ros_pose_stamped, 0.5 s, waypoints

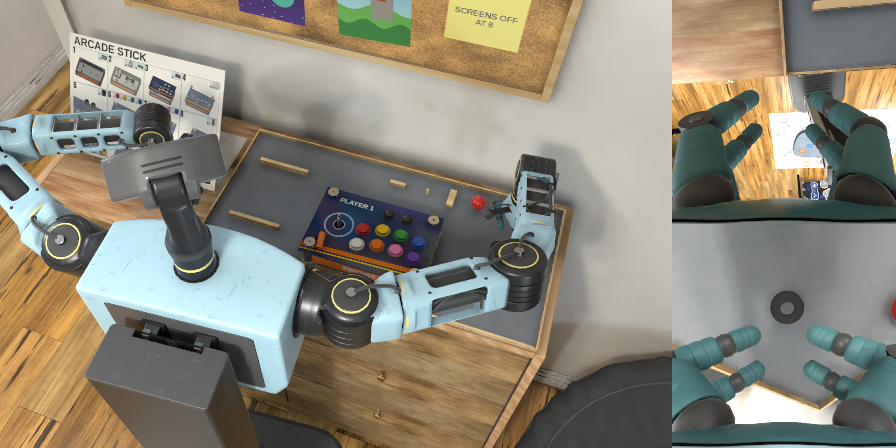R 502 -499 49, -1 1 -100, 88 47 0, 34, tips 18 -25 110, 19 25 110, -19 25 110, -19 -25 109. L 334 212 161, 0 0 -100, -17 -98 0, 44, tips 18 30 131, 19 -30 132, -19 -30 131, -19 30 131. Base. Camera -392 -354 1227, 57 17 -81, 26 -96 -1
right_pose: {position: {x: 0.5024, y: -0.4987, z: 0.0488}, orientation: {x: -0.513, y: -0.858, z: -0.001, w: 0.004}}
right_gripper: {position: 0.0342}
right_thumb: {thumb_x: 0.0184, thumb_y: -0.0253, thumb_z: 0.1095}
right_index: {index_x: 0.0186, index_y: 0.0252, index_z: 0.1095}
right_middle: {middle_x: -0.0186, middle_y: 0.0254, middle_z: 0.1098}
right_ring: {ring_x: -0.0186, ring_y: -0.0250, ring_z: 0.1093}
left_pose: {position: {x: 0.3339, y: 0.2118, z: 0.1606}, orientation: {x: -0.996, y: 0.087, z: 0.000, w: 0.000}}
left_gripper: {position: 0.0445}
left_thumb: {thumb_x: 0.0185, thumb_y: 0.0303, thumb_z: 0.1312}
left_index: {index_x: 0.0186, index_y: -0.0304, index_z: 0.1315}
left_middle: {middle_x: -0.0186, middle_y: -0.0302, middle_z: 0.1313}
left_ring: {ring_x: -0.0186, ring_y: 0.0303, ring_z: 0.1308}
base: {forward: 0.0000, left: 0.0000, turn_left: 0.000}

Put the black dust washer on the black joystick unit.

right_pose: {position: {x: 0.5049, y: -0.4958, z: 0.0025}, orientation: {x: -0.516, y: -0.857, z: 0.001, w: 0.000}}
right_gripper: {position: 0.0344}
right_thumb: {thumb_x: 0.0184, thumb_y: -0.0249, thumb_z: 0.1091}
right_index: {index_x: 0.0186, index_y: 0.0255, index_z: 0.1092}
right_middle: {middle_x: -0.0186, middle_y: 0.0259, middle_z: 0.1096}
right_ring: {ring_x: -0.0186, ring_y: -0.0256, ring_z: 0.1091}
left_pose: {position: {x: 0.3334, y: 0.2122, z: 0.1606}, orientation: {x: -0.996, y: 0.087, z: 0.000, w: 0.000}}
left_gripper: {position: 0.0449}
left_thumb: {thumb_x: 0.0185, thumb_y: 0.0305, thumb_z: 0.1312}
left_index: {index_x: 0.0186, index_y: -0.0307, index_z: 0.1315}
left_middle: {middle_x: -0.0186, middle_y: -0.0305, middle_z: 0.1313}
left_ring: {ring_x: -0.0186, ring_y: 0.0306, ring_z: 0.1309}
base: {forward: 0.0000, left: 0.0001, turn_left: 0.000}
